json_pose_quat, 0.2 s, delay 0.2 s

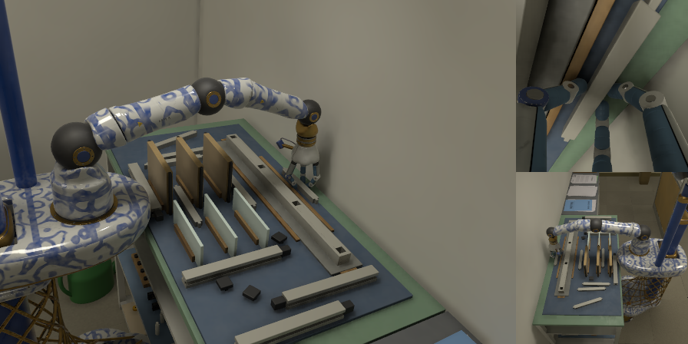R 725 8 27, 8 0 -100, 100 0 8, 24, tips 0 -29 146, 13 8 147, -13 8 147. Base. Camera -48 -1022 818, 43 74 -51, 89 -46 9
{"arm": {"position": [0.725, 0.008, 0.027], "rotation": [0.031, 0.707, 0.706, 0.029], "gripper": 0.024, "thumb": [0.000, -0.029, 0.146], "index": [0.013, 0.008, 0.147], "middle": [-0.013, 0.008, 0.147]}, "base": [0.000, 0.000, 0.000]}

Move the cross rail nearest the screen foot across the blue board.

{"arm": {"position": [0.726, 0.008, 0.025], "rotation": [0.032, 0.707, 0.706, 0.030], "gripper": 0.019, "thumb": [0.000, -0.030, 0.146], "index": [0.012, 0.006, 0.147], "middle": [-0.007, 0.003, 0.146]}}
